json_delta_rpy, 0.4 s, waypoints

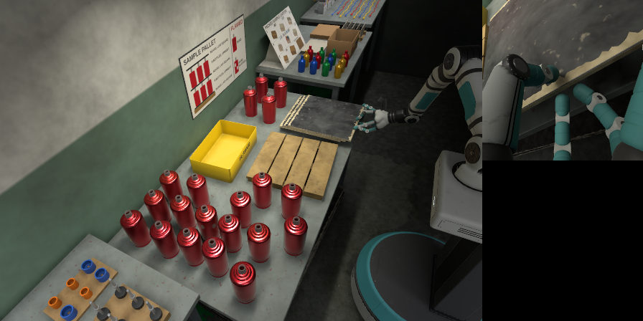R 498 -469 56, 90 1 -43, -43 0 -90, 25, tips 0 -20 144, 112 -36 130, 12 17 145, -12 17 144, -112 -36 130. Base. Camera 390 937 1040, 39 -62 -69, -88 -47 -8

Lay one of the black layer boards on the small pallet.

{"arm": {"position": {"x": 6.2, "y": 1.0, "z": 0.0}, "rotation": {"roll": 0.0, "pitch": -0.2, "yaw": -0.1}, "grip": 0.22, "thumb": {"thumb_x": 0.0, "thumb_y": -5.0, "thumb_z": 2.3}, "index": {"index_x": 0.7, "index_y": -0.4, "index_z": -0.8}, "middle": {"middle_x": 2.5, "middle_y": 3.4, "middle_z": 2.3}, "ring": {"ring_x": -2.5, "ring_y": 3.4, "ring_z": 2.3}, "little": {"little_x": -0.7, "little_y": -0.4, "little_z": -0.8}}, "base": {"forward": -0.2, "left": 0.4, "turn_left": 0.0}}
